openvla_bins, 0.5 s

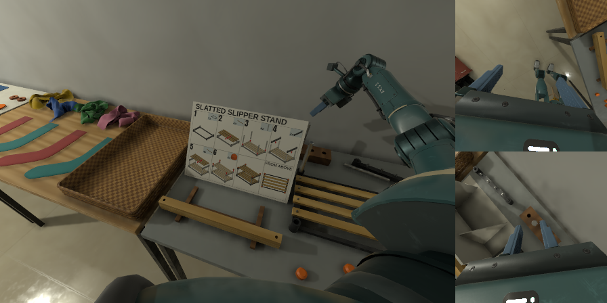R 339 -155 731, -32 41 86, 75 -44 49, 36. L -447 119 261, 0 74 67, 90 -29 32, 110. Base. Camera 1417, 0 -74 -67

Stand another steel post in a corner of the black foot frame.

126 136 141 129 129 128 84 128 128 128 128 128 128 255 128 128 128
